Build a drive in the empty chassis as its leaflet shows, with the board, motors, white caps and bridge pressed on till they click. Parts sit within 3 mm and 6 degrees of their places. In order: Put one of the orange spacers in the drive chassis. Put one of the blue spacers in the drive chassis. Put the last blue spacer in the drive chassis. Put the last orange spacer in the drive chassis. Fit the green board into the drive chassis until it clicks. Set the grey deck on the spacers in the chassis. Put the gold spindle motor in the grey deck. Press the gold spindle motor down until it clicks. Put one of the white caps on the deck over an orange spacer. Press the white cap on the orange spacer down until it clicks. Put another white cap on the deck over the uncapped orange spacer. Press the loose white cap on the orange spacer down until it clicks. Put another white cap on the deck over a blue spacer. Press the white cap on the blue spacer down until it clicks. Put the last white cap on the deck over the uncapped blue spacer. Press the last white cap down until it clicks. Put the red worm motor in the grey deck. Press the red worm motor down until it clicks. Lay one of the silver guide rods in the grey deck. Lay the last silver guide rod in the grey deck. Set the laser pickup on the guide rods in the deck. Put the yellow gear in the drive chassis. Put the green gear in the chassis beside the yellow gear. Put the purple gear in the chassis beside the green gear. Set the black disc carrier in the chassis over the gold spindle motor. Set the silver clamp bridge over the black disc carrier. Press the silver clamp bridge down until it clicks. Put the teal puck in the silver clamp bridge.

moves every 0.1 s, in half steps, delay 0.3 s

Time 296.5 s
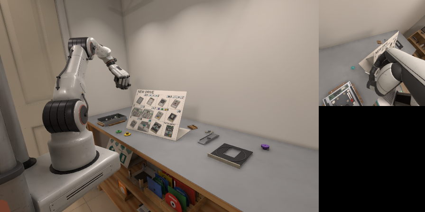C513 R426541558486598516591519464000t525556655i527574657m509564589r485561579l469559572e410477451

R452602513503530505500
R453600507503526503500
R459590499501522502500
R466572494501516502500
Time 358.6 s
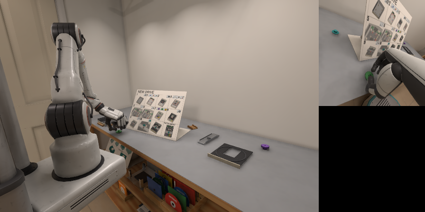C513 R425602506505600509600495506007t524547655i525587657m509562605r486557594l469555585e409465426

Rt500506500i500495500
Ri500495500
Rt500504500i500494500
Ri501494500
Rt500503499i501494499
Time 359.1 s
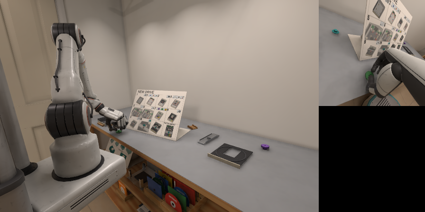C513 R424602506505600509600495506002t524550655i525585657m509562605r486557594l469555585e409465426

Rt500504499i501494499
Rt500501498i500497498m500500499l501500499
Rt501503497i501496497m500500496r500500496l501501496
Rm500500495
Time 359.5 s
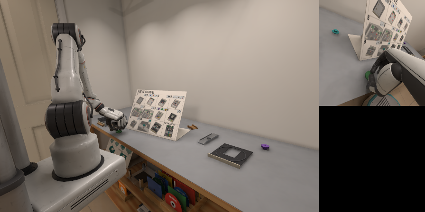C513 R424602506505600509600495506000t524553655i526579658m509562605r486557594l469555585e409465426

Rt501505498i501496498m500500495r500500496l501501496
Rm500500495r500500496l501501496
hold
Rm500500496r500501496l500501497
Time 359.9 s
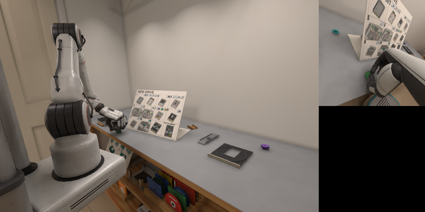C513 R424602506505600509600495506000t524552655i526578657m509562602r486557590l470556581e409465426

Rm500500496r500501496l500501497
R500496498
R500484498m500501497r500502498l500501498
R500470502
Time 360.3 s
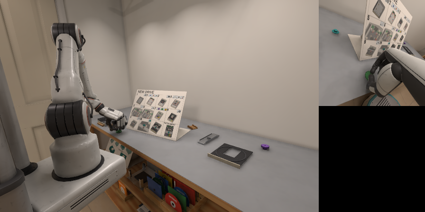C513 R424602506505600509600495506000t525553655i526579657m509562596r486557586l470557577e409465426

R490456514
R477448529500498500500r499501499
R457454553500496500500
R442462573500494500500
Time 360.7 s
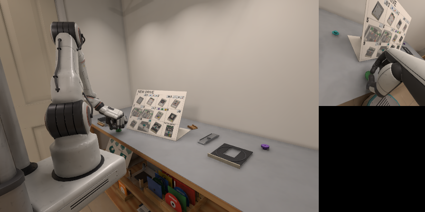C513 R424599506505600509600495506000t525553655i526579657m509563592r486559582l469559574e409464425

R435474583498494500500
R435482585500492498500
R435490585502492499500
R432494587502492500500
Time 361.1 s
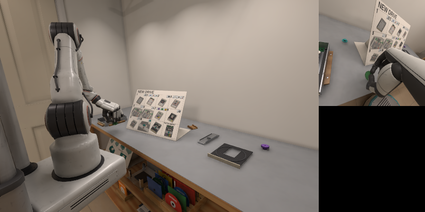C513 R415589517504600509600495508000t525553655i526579657m509563592r485560582l469559574e407465426

R434500587502492500500
R434508587502492500500
R435518585502492500500
R438528580504492501500
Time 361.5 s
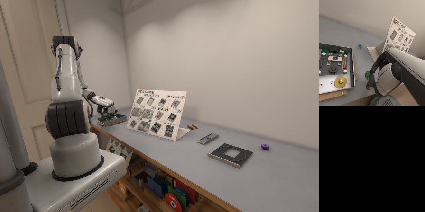C513 R401587536505600508599494514000t525553655i526579657m509563592r485560582l469559574e399476437

R458532554
R482530524
R496520507
R500512500
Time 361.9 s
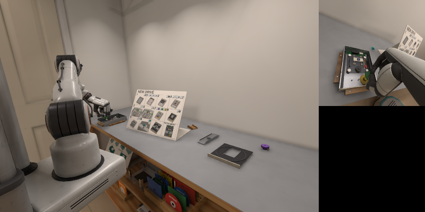C513 R386591555505600507598493519000t525553655i526579657m509563592r485560582l469559574e391495449

hold
hold
hold
hold
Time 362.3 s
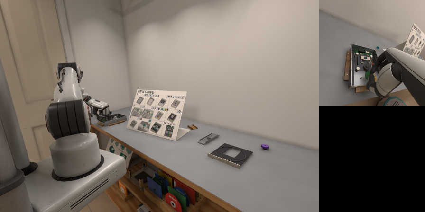C513 R384596558505600509598493519000t525553655i526579657m509563592r485560582l469559574e389501452

hold
R503500497
R503502497502498500500
R503504497
R501506496
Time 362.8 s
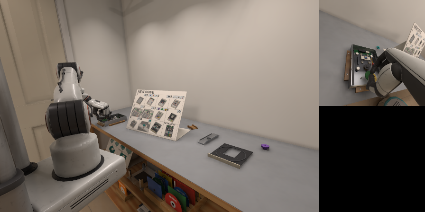C513 R384596558505599509598494520000t525553655i526579657m509563592r485560582l469559574e390501452

R500508498
R500508498
R500506498
R500506498
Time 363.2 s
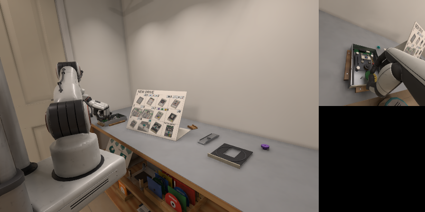C513 R384598558504599510598494520000t525553655i526578657m509563592r485560582l469559574e390500451

R500506498
R501508496
R500506498
R502506499
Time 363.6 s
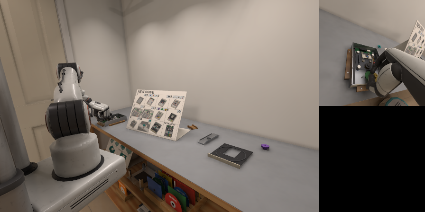C513 R384600558504599510598494520000t525553655i526578657m509563592r485560582l469559574e390501452

R502504499
R500496498
hold
hold
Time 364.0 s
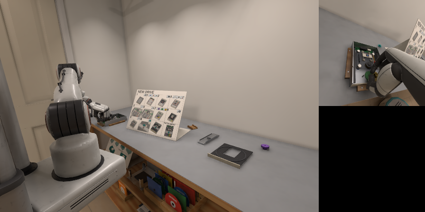C513 R384601558504599510598494520000t524553655i526578657m509563592r485560582l469559574e389502452

hold
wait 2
R500496498505502497500
R501496496514502493500
R499498494516500493500
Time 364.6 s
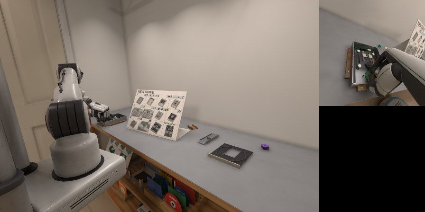C513 R384601558504599510598494520000t524553655i526578657m509563592r485560582l469559574e389502452

R501502494509500496500
hold
R500498498
hold
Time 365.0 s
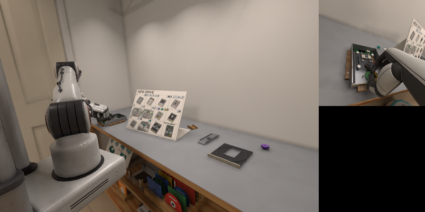C513 R384601558508598518598488519000t524553655i526578657m509563592r485560582l469559574e388500451

hold
hold
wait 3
R501498496502500499500
R501496496505500497500
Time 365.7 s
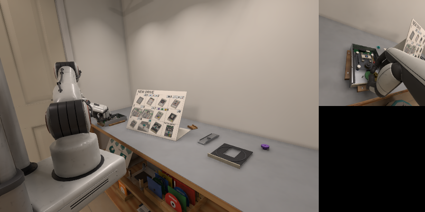C513 R384601558509598518598488519000t525553654i526578657m509563592r485560582l469559574e388500450

R501498496
R500502498
hold
R500498498t501504499i501495497
hold
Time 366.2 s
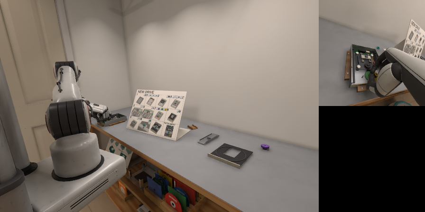C513 R384601558510597520597486518000t525553654i526578657m509563592r485560582l469559574e388499450

hold
hold
hold
hold
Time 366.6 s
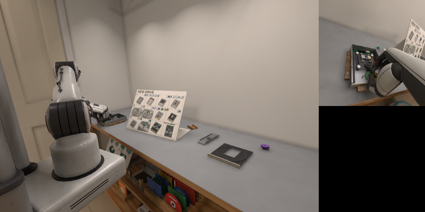C513 R384601558510597520597487518000t525553655i526578657m509563592r485560582l469559574e388499450

R503498497
hold
R503496495501498502500
R501500494
R501502496
hold
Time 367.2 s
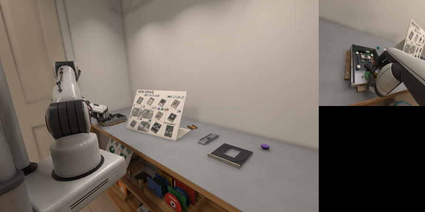C513 R384601558510597520597487518000t525553655i527578657m509563592r485560582l469559574e388499450

R500498498
hold
hold
hold
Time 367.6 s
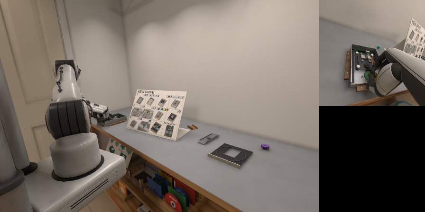C513 R384601558508597521597488519000t525553655i527578657m509563592r485560582l469559574e388498449

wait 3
R500496498498502500500
hold
R500500500
R500502498
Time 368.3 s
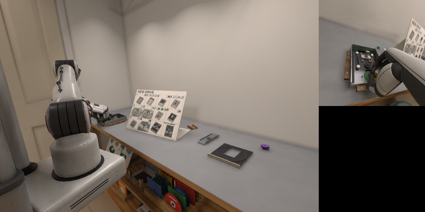C513 R384601558508597521597488519000t525553655i527578657m509563592r485560582l469559574e388498449

hold
R500498498
hold
hold
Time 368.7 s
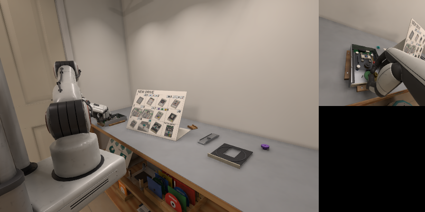C513 R384601558509598520597488519000t525553655i527578657m509563592r485560582l469559574e388499450

hold
hold
hold
R503498497500500502500
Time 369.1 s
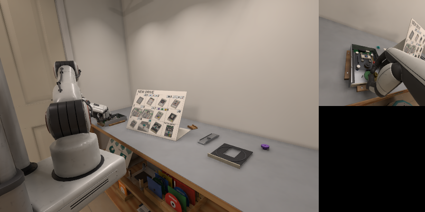C513 R384601558509598520597488519000t525553655i527578657m509563592r485560582l469559574e388499450

R503496497499500504500
hold
R502500499501500502500
R502504499
hold
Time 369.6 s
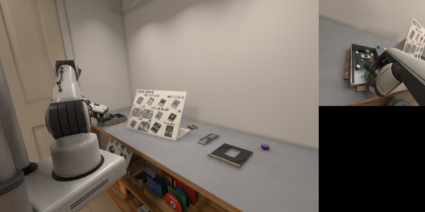C513 R384601558507598519598489519000t525553655i527578657m509563592r485560582l469559574e389498450

R500498498
hold
hold
hold
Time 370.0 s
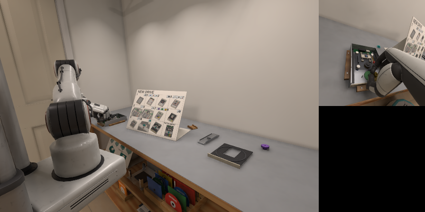C513 R384601558506598520598490519000t525553655i527578657m509563592r485560582l469559574e389498450

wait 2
R503498497
R501496496
R501496496500498500500
R501500496
R501502496
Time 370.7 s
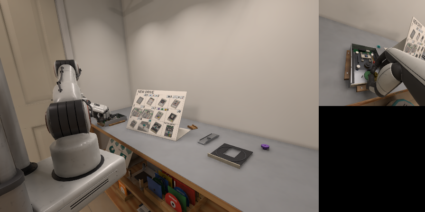C513 R384601558506598520598490519000t525553655i527578657m509563592r485560582l469559574e389498450

hold
R500498498
hold
hold
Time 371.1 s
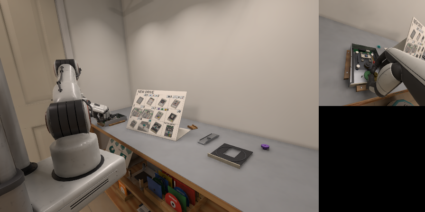C513 R384601557506598520598490519000t525553655i527578657m509563592r485560582l469559574e389497449

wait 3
Rt500502499i500498499
Rt500501500i500499500
Rt500499500i500501500
Rt500498500i500502500
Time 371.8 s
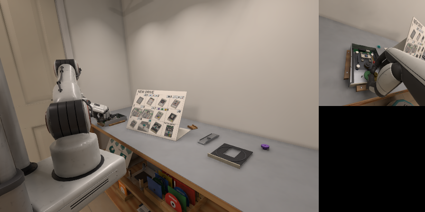C513 R384601557506598519598490519000t525553655i527578657m509563592r485560582l469559574e389497449

Rt500497500i500503500
Rt500496500i500503500
Rt499494500i499505500m500499505r500499503l501498503
Rm500499508r500500505l501498505
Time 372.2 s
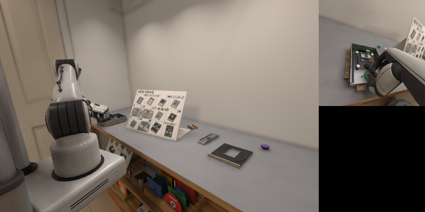C513 R384601557506598519598490519000t525553655i526579657m509563592r485560582l469559574e389497449

Rt499495501m500500509r500499506l500500505
Rm500500507r500500505l500500504
R503498497t499497501m500499504
Rm500500503r500500503l500500502
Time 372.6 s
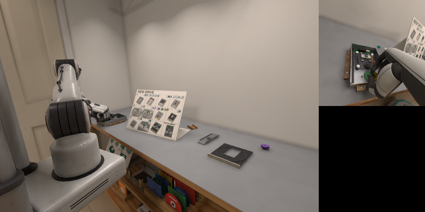C513 R384601557506598519598490519004t525548654i526585657m509562598r486559586l469557578e389497449

R502500499m500500502r500500503l500500502
hold
Rt499499501r500499502l501499501
Rl501499501
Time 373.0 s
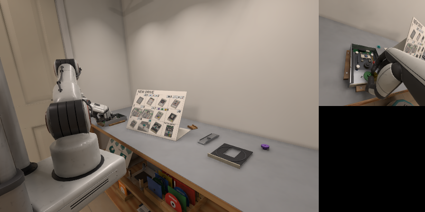C513 R384601557506598519598490519006t525546654i526585657m509561604r486559591l469557582e389497449

Rr500499501l501499501
Rt500500501r500499501l501499501
hold
R503498497
R503496497
R502492499t499494501i499505500
R500486498t498487501i498511500
R500476498t499488500i498511499
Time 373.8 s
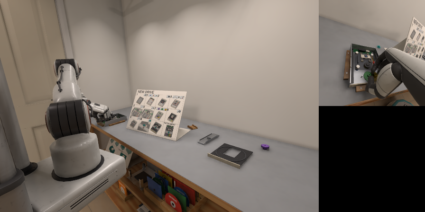C513 R385601557506598519598490519005t525547655i526585657m509561605r486557594l470555584e389497449

R503466495t500494499
R516452485t501500499
R539432466
R562422447500498502500
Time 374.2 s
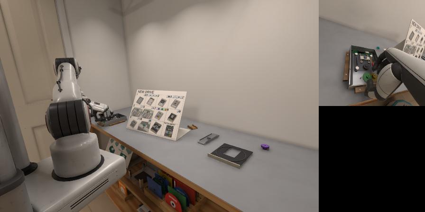C513 R385597557506598520598490519023t523535655i524596656m509561605r486557594l470555584e390495449

R577430434498496501500t500501500m500500501
R583446429498496500500
R585458428498496500500
R587462426496496499500
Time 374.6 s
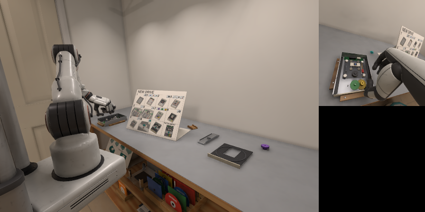C513 R394584549505598520597491521023t524536655i524597656m509561605r486557594l470555584e395482441

R592468425496498499500
R594472426496498499500
R594476426498498500500
R596478426498496500500
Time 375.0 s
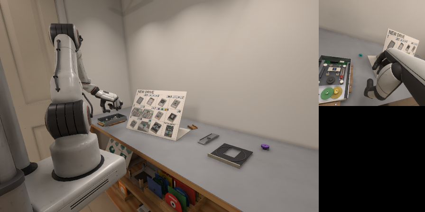C513 R413575534504598519597492525022t524536655i524597656m509561606r486557594l470555584e406465426

R596480426
R595482428496498499500
R595484430496496499500
R599486431
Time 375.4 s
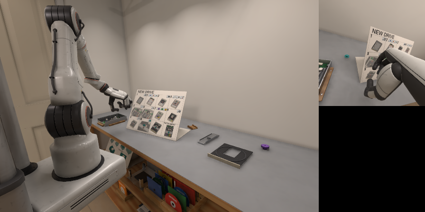C513 R434570518502598518596492528022t524536655i524597656m509561606r486557594l470555584e416455410

R599488431499498498500
R598490433499496498500
R600492433499496498500
R602492434498498500500
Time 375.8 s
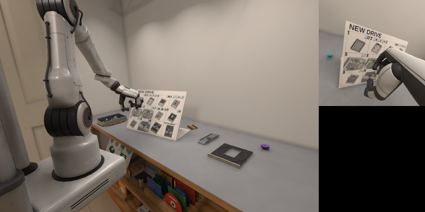C513 R452568505501599517595493530022t524536655i524597656m509561606r486557594l470555584e423451394

R602494436498498500500
R603494438499498498500
R605496439499498498500
R605496440499498498500
